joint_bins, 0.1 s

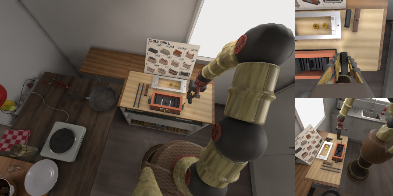R joints -7 34 18 108 1 19 -5, 543 63 144, 2 1 -100, 19 -98 0, 26. Torso joints 417. Base. Camera 36 214 1045, 38 15 -91, 36 -93 0

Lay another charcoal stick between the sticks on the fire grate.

125 123 127 131 134 131 125 3 128 128 128 128
